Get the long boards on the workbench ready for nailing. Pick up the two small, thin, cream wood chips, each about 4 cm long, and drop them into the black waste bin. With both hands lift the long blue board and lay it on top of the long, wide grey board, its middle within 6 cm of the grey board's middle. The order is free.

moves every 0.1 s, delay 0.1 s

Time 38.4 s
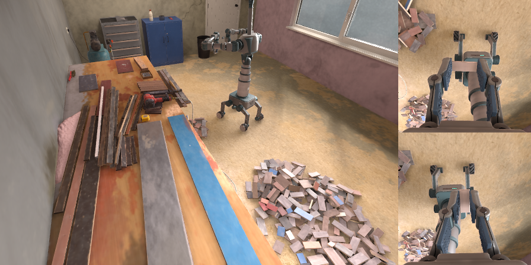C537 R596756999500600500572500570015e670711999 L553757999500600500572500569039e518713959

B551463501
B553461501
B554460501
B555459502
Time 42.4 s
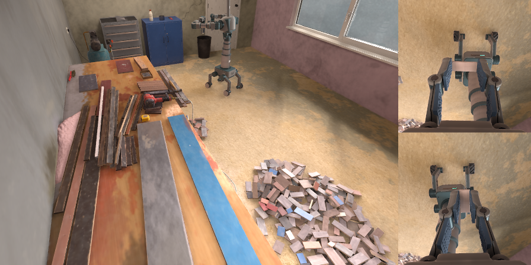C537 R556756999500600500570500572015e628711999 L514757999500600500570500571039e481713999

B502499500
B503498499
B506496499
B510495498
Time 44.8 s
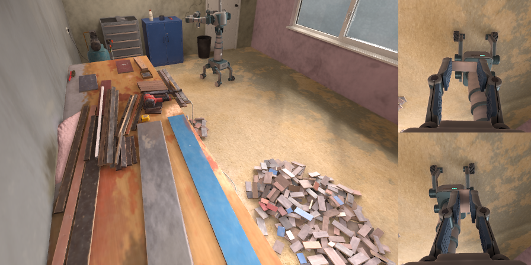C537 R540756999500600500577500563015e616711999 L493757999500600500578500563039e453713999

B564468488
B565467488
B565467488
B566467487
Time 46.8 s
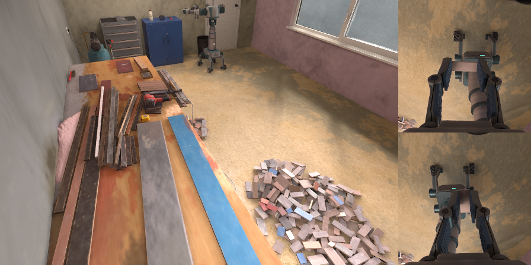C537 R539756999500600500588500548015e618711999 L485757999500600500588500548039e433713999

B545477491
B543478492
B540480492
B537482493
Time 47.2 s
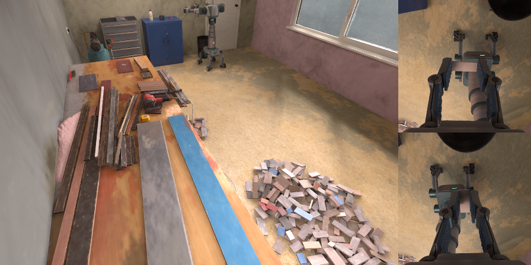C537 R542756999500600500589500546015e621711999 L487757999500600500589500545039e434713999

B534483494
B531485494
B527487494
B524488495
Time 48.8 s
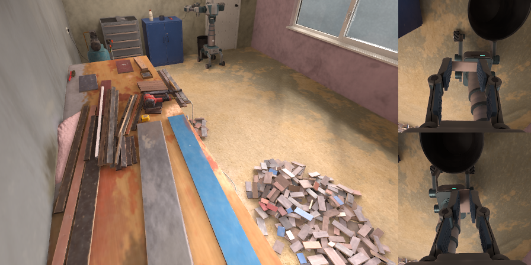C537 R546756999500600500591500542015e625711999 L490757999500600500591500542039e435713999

R499526500503498502500 L506526504503503501500
R499537501503498502500 L509536507504504501500
R499545501504498502500 L511545509505505502500
R499549500505497502500 L512549510505506502500
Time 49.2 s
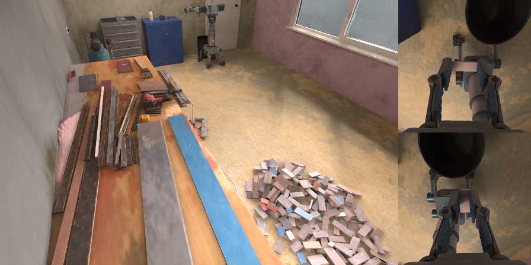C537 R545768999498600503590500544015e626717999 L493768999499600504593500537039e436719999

R499551500506497503500 L512550510506506502500
R499551500506497504500 L512550510506506502500
R499551500505497503500 L512551510506506501500
R499552501505497503500 L513551510506506501500
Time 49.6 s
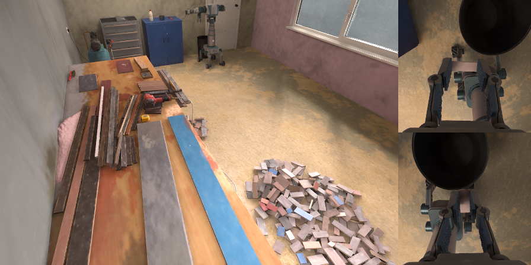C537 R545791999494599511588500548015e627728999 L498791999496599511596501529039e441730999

R498552501505497503500 L512551510507506501500
R498551501505497503500 L512551510507506501500
R498551500506497504500 L512551510506506501500
R499551500506497504500 L512551510506506501500
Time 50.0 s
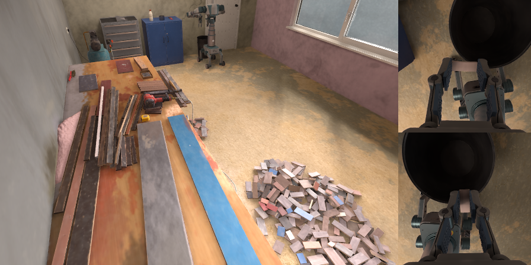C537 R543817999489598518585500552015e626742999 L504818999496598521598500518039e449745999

R499551501505497504500 L512551510507506500500
R498551501505497504500 L511551510507506500500
R498551501505498503500 L511551510506506501500
R498550501505498503500 L511550510506506501500
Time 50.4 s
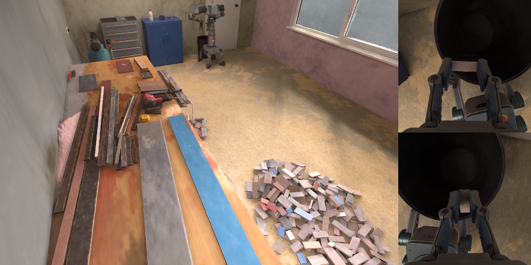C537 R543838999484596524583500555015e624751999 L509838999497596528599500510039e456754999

R498545501505497504500 L510545509506505500500
R499539500504497503500 L509538507505505500500
R499527500503499502500 L506527505504503500500
R499516500502499502529 L503516503503502500529
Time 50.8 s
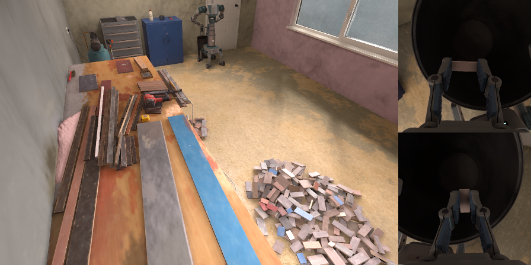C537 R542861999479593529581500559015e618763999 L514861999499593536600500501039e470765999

R500506500 L501506501
R500500499500500500500 L500500500
hold
hold
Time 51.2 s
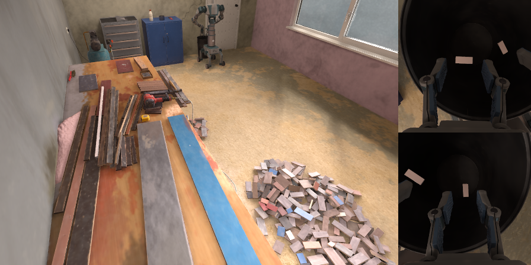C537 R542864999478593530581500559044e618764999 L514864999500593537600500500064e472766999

hold
hold
hold
hold
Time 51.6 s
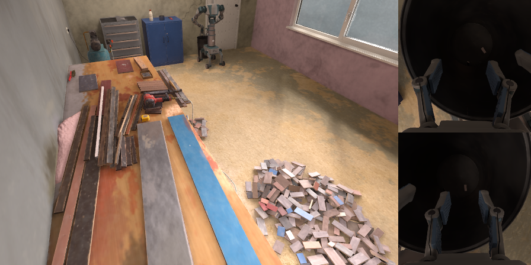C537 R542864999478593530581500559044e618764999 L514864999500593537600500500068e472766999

hold
R500499500 L500498500
hold
hold
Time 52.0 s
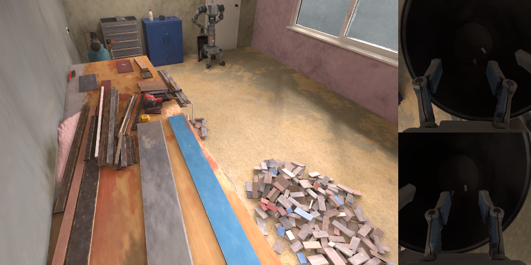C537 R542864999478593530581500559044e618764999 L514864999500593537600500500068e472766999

hold
R500496500 L500496500
R500491500e497491501 L500491501e503491503
R500483501501500500500e496484499 L499484501e504481503
R499477500e497479498 L500477500e504475503
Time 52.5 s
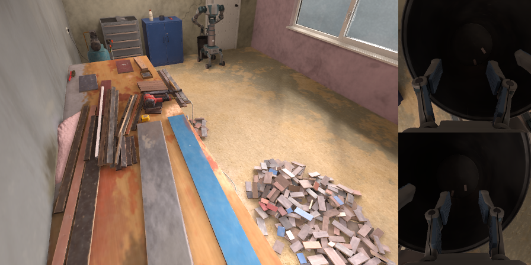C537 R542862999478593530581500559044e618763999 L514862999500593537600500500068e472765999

R500474498e499478498 L500473498e501474502
R500475499e499478499 L500474498e501475501
R500477500e499478499 L500477499e503476501
R500479499e498479498 L501479499e504478501
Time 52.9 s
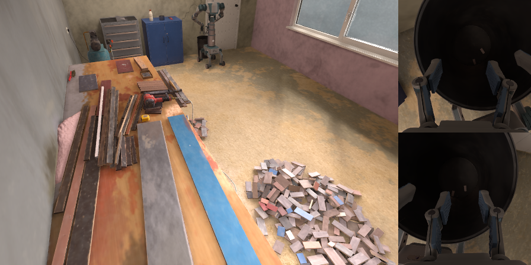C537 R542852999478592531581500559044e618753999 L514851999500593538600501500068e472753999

R500479498e498480498 L500480498e504478501
R501480498e498480498 L500480498e504479501
R500481499e497481498 L500480499e504479501
R500480499e497481498 L500481498e504480501
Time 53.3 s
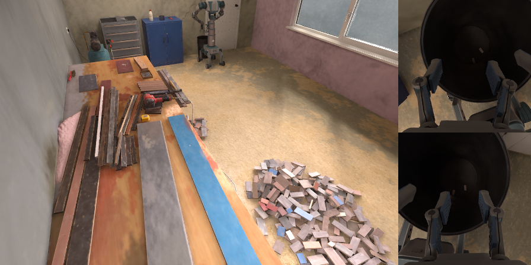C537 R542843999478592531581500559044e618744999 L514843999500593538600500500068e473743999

R500480498e498481498 L500481498e504480501
R501481499e498481498 L500481498e504480501
R501483499e497482497 L500482499e505480501
R500487499e495485496 L500487499e508483501
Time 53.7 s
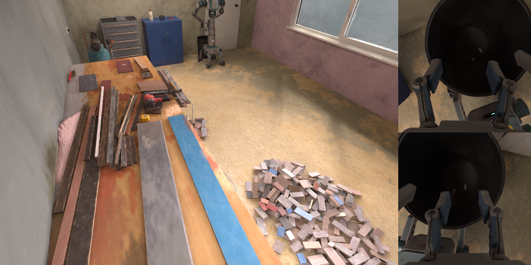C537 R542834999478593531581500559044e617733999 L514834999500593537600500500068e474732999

R500493498 L501493498e506491501
hold
hold
hold
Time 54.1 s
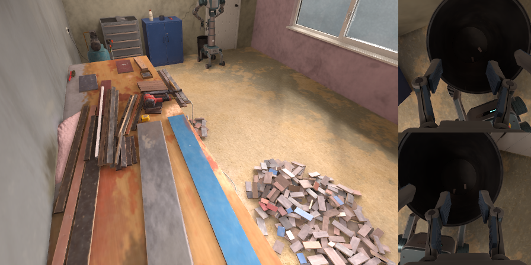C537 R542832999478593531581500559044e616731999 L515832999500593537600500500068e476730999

hold
L499498499
B499501500
B495502501
B491504501
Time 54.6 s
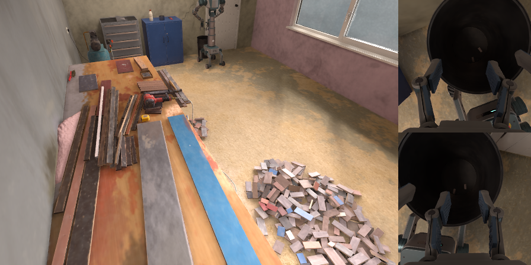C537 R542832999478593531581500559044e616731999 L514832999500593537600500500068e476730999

R500497498500500500500 L500497498 B488506501
B485508502
R499498499 B481509502
B477511503
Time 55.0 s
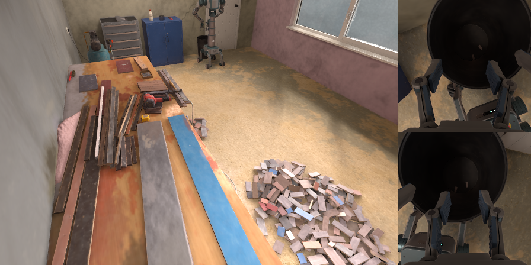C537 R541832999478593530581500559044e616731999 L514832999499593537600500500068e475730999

B474513503
B471514503
B467515504
B464517505
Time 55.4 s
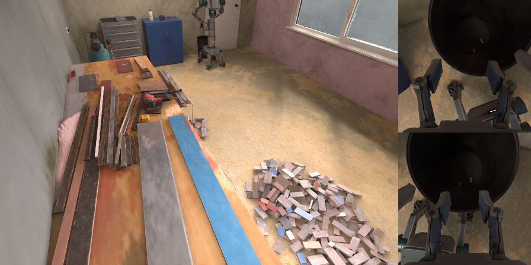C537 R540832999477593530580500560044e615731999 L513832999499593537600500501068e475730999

B461518505
B458520505
B456521505
B453523505
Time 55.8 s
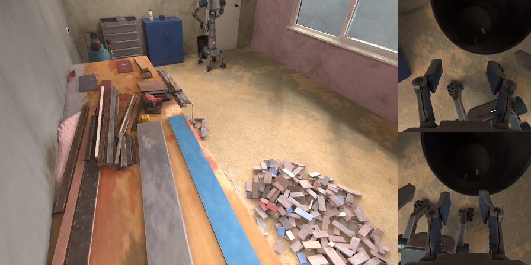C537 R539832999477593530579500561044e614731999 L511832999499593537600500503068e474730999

B450524506
B448525507
B446525507
B444526507
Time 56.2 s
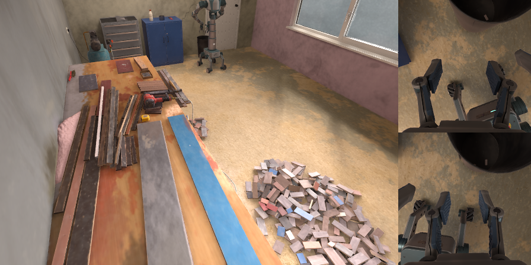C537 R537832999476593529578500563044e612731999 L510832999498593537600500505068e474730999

B442528507
B440529507
B438529507
B437529507
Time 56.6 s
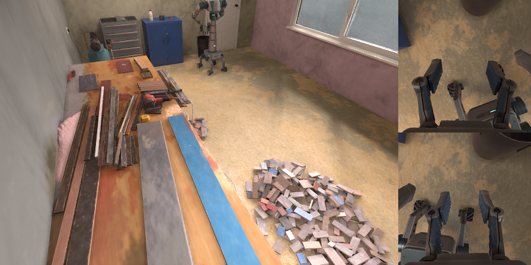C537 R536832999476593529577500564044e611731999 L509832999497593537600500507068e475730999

B436530508
B435531508
B434531508
B433531508
